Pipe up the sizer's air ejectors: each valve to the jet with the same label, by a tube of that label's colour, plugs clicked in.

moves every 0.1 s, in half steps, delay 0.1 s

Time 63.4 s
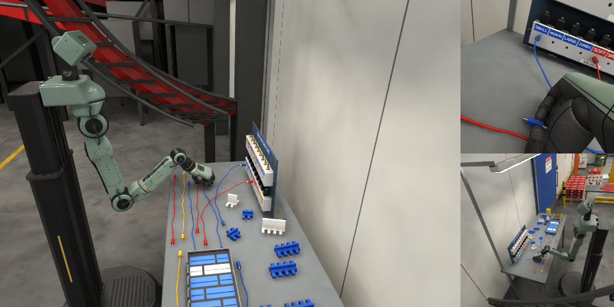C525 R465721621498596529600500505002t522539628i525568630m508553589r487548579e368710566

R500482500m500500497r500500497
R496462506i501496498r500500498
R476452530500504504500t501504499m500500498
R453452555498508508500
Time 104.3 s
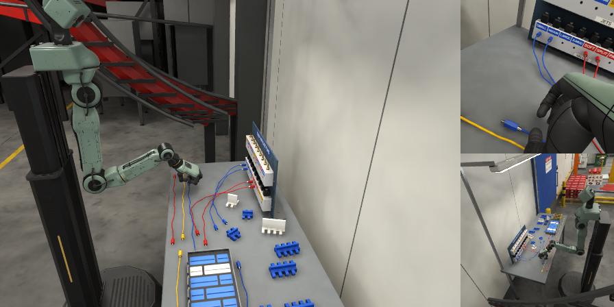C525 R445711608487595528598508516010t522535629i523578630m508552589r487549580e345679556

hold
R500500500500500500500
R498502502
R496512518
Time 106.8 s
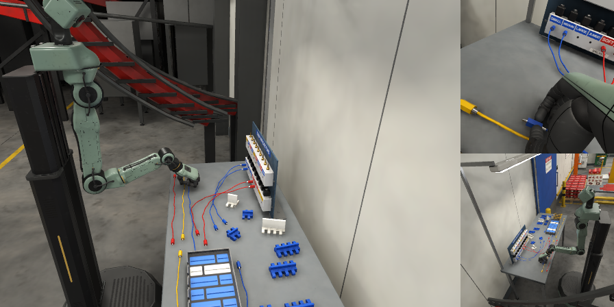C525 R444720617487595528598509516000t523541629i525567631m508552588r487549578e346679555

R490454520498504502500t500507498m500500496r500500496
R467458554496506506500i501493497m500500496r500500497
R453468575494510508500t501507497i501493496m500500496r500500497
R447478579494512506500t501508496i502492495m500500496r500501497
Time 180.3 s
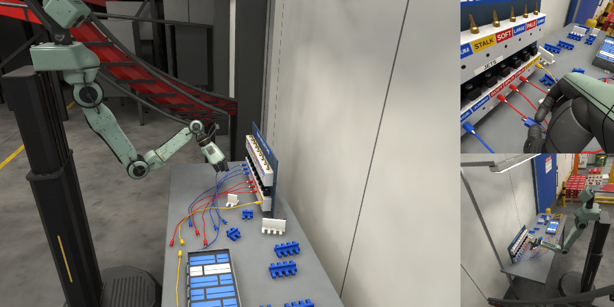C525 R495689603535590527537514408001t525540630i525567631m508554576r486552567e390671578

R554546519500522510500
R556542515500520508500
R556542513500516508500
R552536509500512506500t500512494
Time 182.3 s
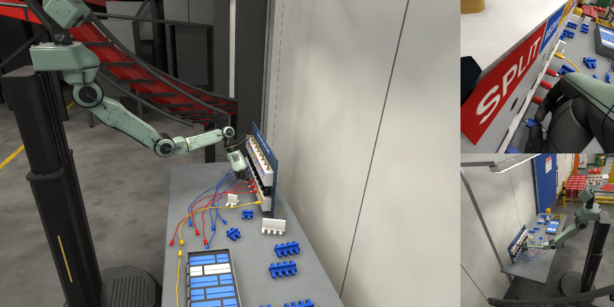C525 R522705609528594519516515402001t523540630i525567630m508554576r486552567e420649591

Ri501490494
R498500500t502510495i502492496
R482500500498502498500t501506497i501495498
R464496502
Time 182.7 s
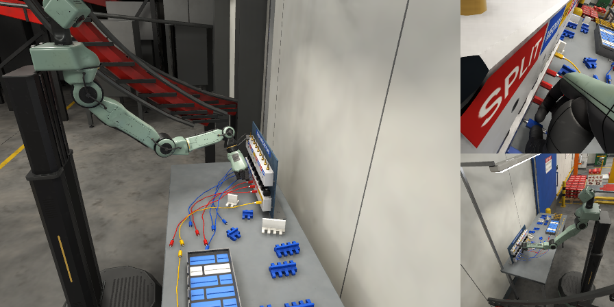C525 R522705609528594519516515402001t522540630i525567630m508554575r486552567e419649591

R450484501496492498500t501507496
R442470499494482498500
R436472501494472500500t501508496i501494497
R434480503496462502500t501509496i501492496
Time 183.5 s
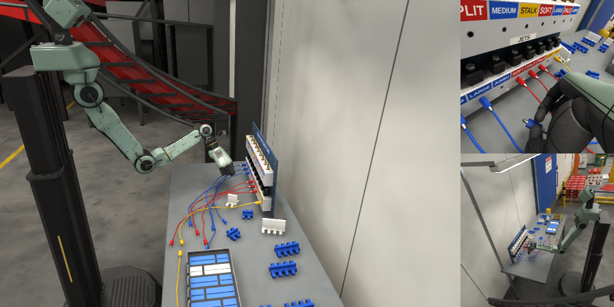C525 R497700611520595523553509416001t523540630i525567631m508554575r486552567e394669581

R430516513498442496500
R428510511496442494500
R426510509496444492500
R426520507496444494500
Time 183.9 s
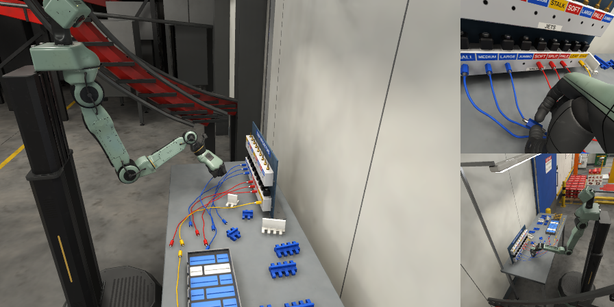C525 R479704615511596527587504451001t523540630i525567631m508554575r486552567e371677569

R430532507496444496500
R438542507500452496500
R452546505502462498500
R470542504502476500500
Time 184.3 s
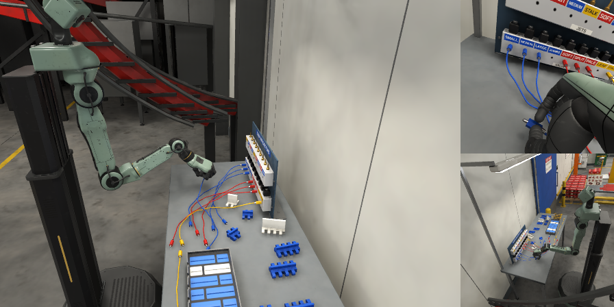C525 R466710617504596528599500485001t523540630i525567631m508554575r486552567e359679562

R486536502500488500500
R496530500t501510494i502492495
R498524498t500507496i501495497
R500512500t500506496
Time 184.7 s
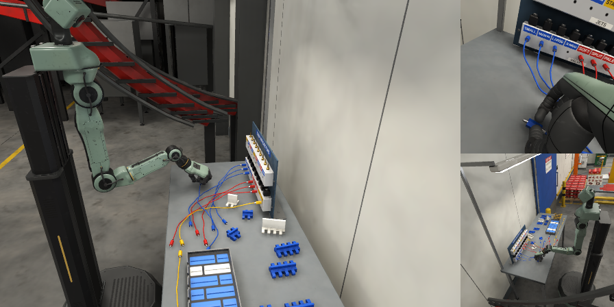C525 R461719617501596528600499497001t523540630i525567631m508554575r486552567e354679559

hold
hold
Rt501506498i501496498
Rt500503499i500498499
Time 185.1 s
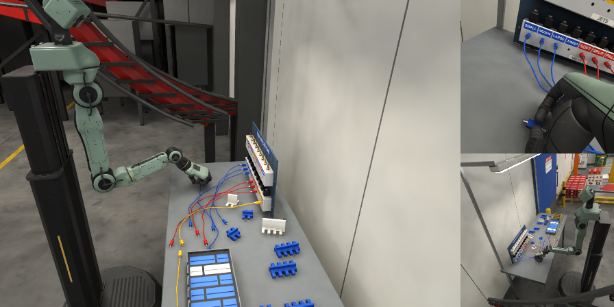C525 R461719617501596528600499497001t523540629i525567631m508554575r486552567e354679559

Rt500500501i500501500
Rt500499500
Ri500501500
Rt500498500i500502500
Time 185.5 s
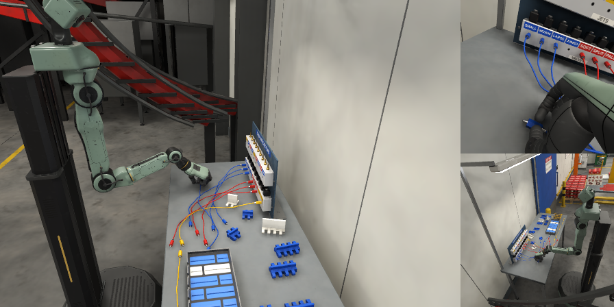C525 R461719617501596528600500497002t523540629i525568631m508554575r486552567e354679559

Rt500497500i499504500m500499503r500499502
Rt500495500i499508500m500499507r500497507
Rt500495500i499508500m500501508r500497508
Rt500497500m500500507r500498508
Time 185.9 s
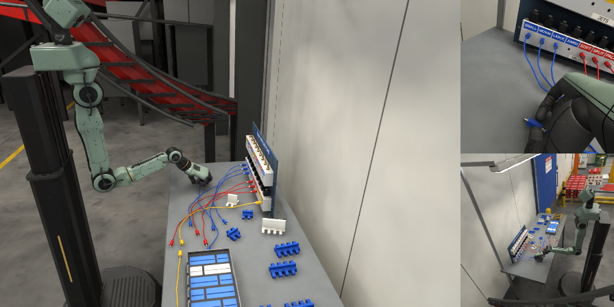C525 R461719617501596528600500497008t522536629i524574631m508553580r487549572e354679559

Rt500500499m500500507r500500506
R498504498502502500500r500500504
R496508496502506500500t500501500m500500504
hold
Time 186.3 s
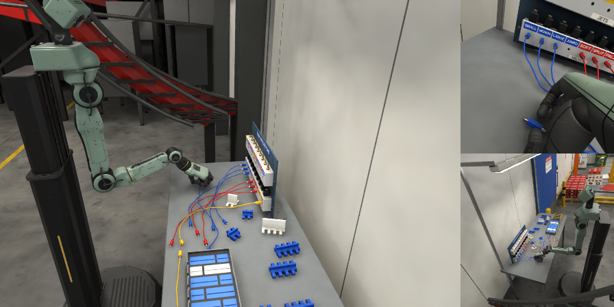C525 R461720617502596529600500496011t522535628i523577631m508553588r487549579e354679559

R500502500500502500500
hold
hold
Ri500499500
Rt500504500i501496500
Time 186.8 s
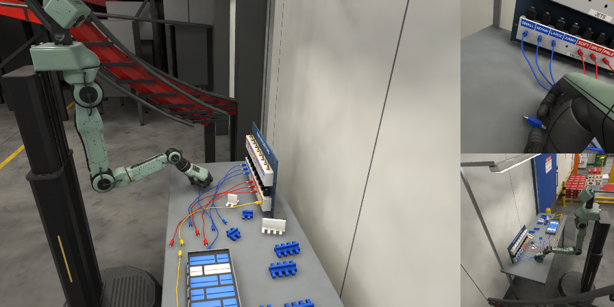C525 R461721617502596529600500494011t522535629i523577631m508553589r487548579e353679559

Ri501495500
Rt500504500i501495500
Ri500495500
Rt500502500i500495500
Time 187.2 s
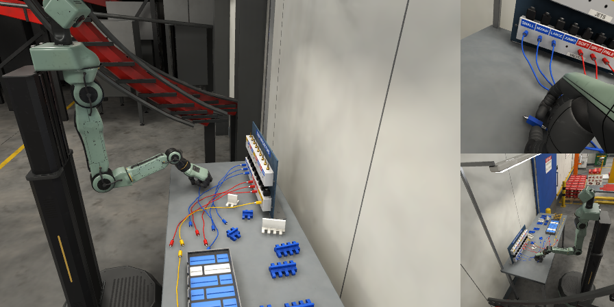C525 R461721617502596529600500494004t522539629i524571631m508553589r487548579e353679559

Ri500495500
Rt500503500i501495500
Rt500500499i500499499
Rt500503498i500497498m500500498r500500499
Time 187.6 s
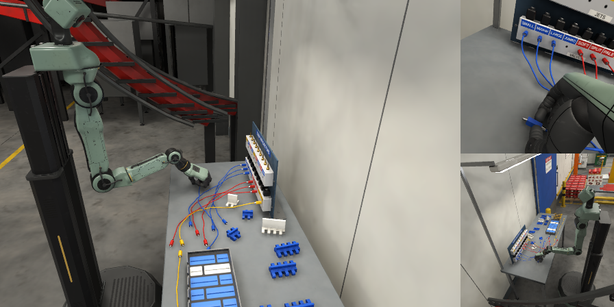C525 R461720617502596529600500494001t522540629i525568631m508553589r487548579e353679559

Rm500500497r500500497
R500486500t501505498i501496498m500500496
R500466500500502500500r500501497
R518456500502512506500t501505498i501495498m500500497r500501497
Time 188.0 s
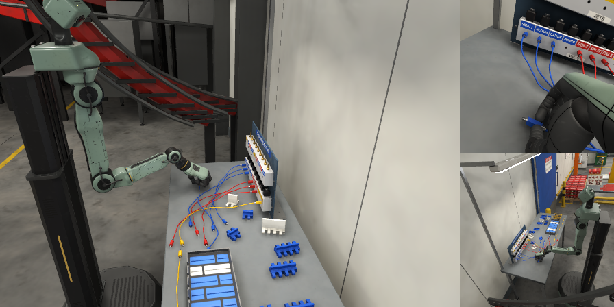C525 R461717617502596529600500493000t523541628i525567631m508553586r487549576e354679559

R544456501504528512500t500506498m500500497
R566462499504542516500i501494497m500500497r500500498
R576470499504550516500t500507497i501493496m500500497r500500498
R576472495504554514500
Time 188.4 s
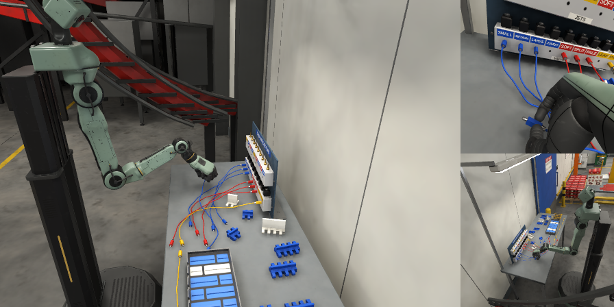C525 R474709617501595532593511465000t522541629i525567631m508553582r487549573e370678567

R572474493504556512500t501508497i502492496m500500498r500501498
R570478491502558508500
R568482489500558506500t501509496i502490495m500500498r500501498
R564488489500558504500
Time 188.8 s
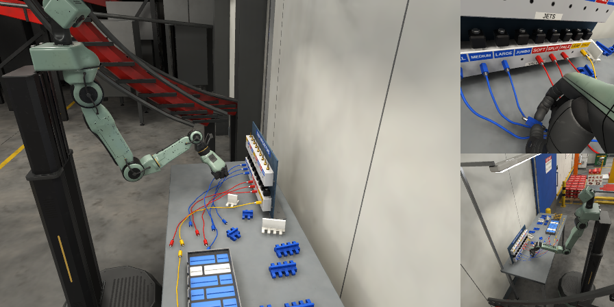C525 R488705615507594533572518433000t523542629i525567631m508553580r487550571e384674574

R562494487500558500500t501510496i501489494m500500498r500500498
R560498483498558496500
R558496481496558494500t501511495i502488493m500501498r500501498
R560500485496548492500
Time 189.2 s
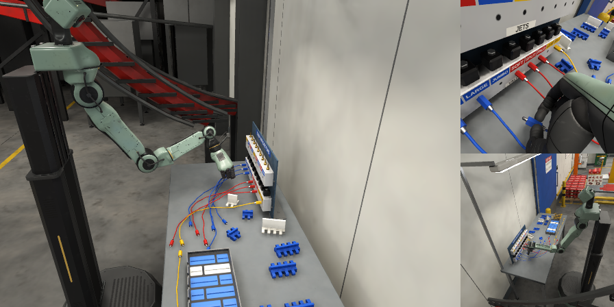C525 R502703611521594527536518409000t522542629i524567632m509553578r487551569e399666582

R560506491496536492500
R554512497498522496500
R544516503
R526514502
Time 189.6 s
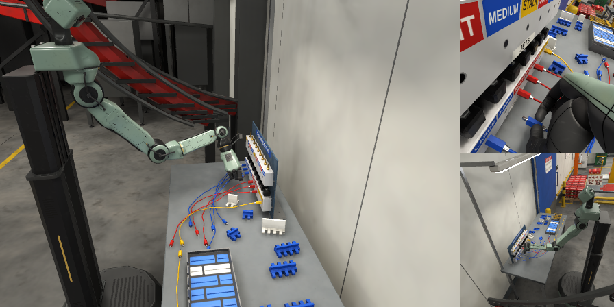C525 R515705609530594519514515402000t522542629i524567632m509554577r487552568e412656589

hold
Rm500500499r500500499
Rt501507497i502491495
Rt501505498i501494496
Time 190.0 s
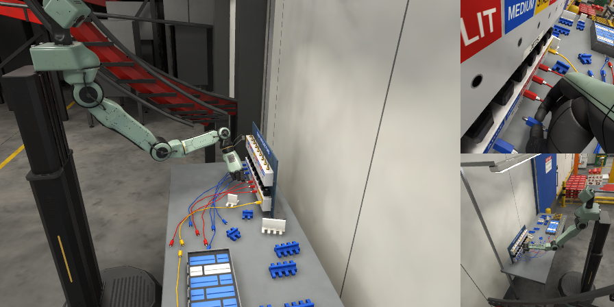C525 R517707609530594519515515402000t522542629i524567632m509554576r487552568e414654589

R508500500498498500500
R520498502
R522498502500498500500
R518500502
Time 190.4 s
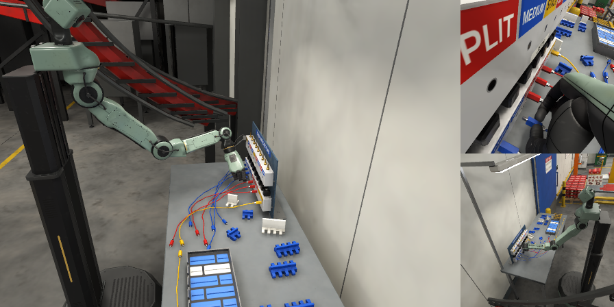C525 R520706609530594519516514402000t522542629i524567631m509554576r487552567e417652590

R514500502
R512498502
R508500500i502493496
R508500500t501507497i502492495
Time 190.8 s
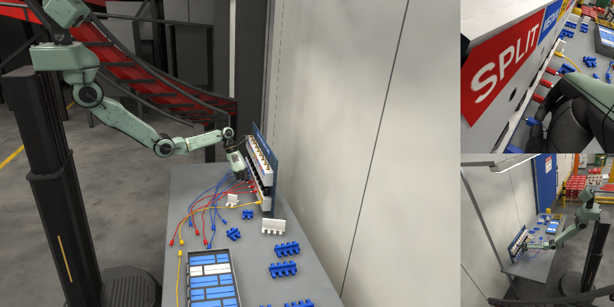C525 R522706610530594519516514402000t522542629i524567631m509554576r487552567e419649591

Rt501508496i502491494
Rt502509496i502490494
Rt502511495i502488493
Rt502512494
R504500502500502506500t503519490i504481488m500500501r500500501
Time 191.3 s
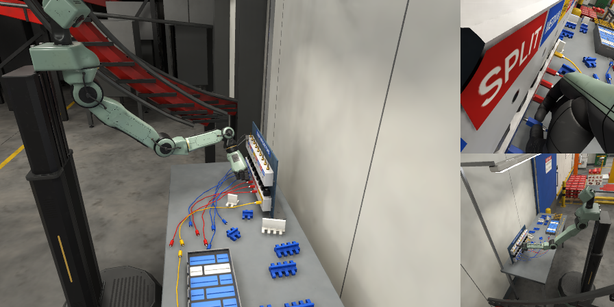C525 R522706610530594518516514402000t522542629i524567631m509554576r487552567e419649591

R506498504500506514500t504524486i505477483
R510498504500506512500
R514498504t504525485i505476482m500500499
R518498506r500500499
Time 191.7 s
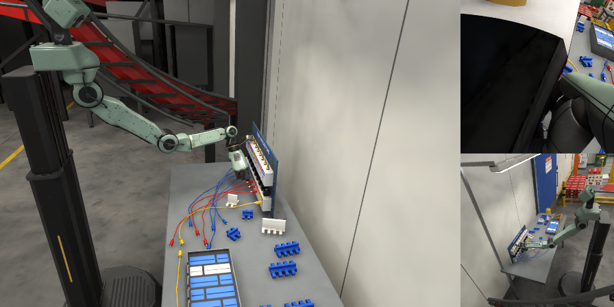C525 R522706610524596517512514402000t522542629i525567631m509554577r487552568e424644593

R522498506i505475482
R526498506
R528498508
R528500508
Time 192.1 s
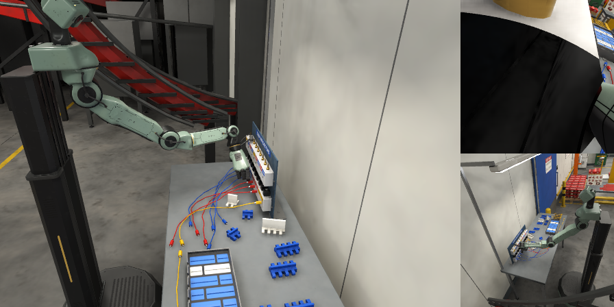C525 R524706610524596517511515402000t520543628i525567632m509554576r487552567e426641594

hold
R516500506498500498500
R510500504500500490500
R504500502502500484500
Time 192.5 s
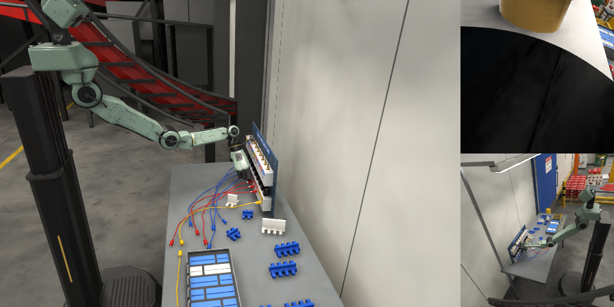C525 R525706610527595517511515402000t519543628i525568632m509554576r487552567e424643593

R500500500502498480500
R500500500502498484500
R502498500502500492500
hold
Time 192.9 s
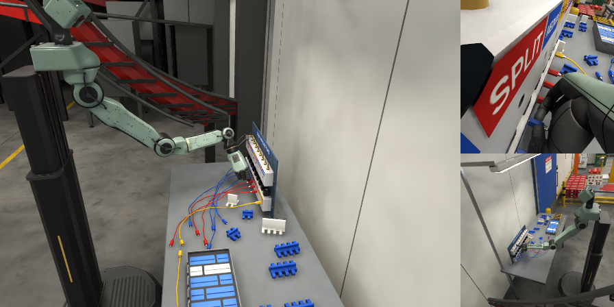C525 R525706610536591518514514402000t520543629i525567633m509554576r487552567e419650591

hold
R502498500t504517491i504483489
R500500500t501504498i501496498
Rt500499500i500501500
